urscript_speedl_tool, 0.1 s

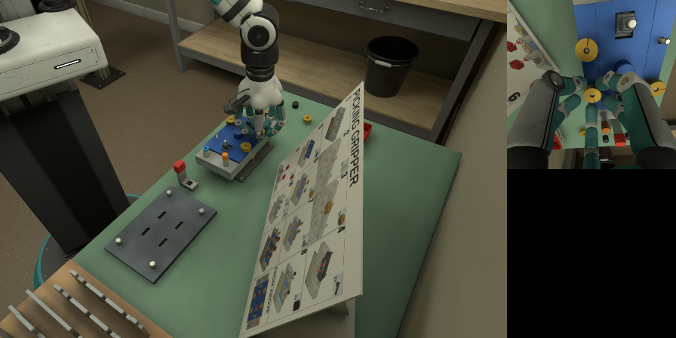R 6 549 643, 0 100 0, 6 0 100, 31, tips 0 -24 147, 22 -7 146, 13 19 146, -14 19 146, -22 -7 146. Base. Camera 636, -1 73 68, 100 2 0

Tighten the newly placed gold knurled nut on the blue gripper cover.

speedl(in_tool([0.001, 0.002, 0.012, 0.00, 0.01, -1.67]), a=5)
rq_move(211)
set_thumb([0.000, 0.030, -0.005])
set_index([-0.026, 0.010, 0.000])
set_middle([-0.018, -0.021, -0.003])
set_ring([0.009, -0.015, 0.000])
set_little([0.026, 0.015, 0.000])
set_base([0.000, 0.000, 0.00])
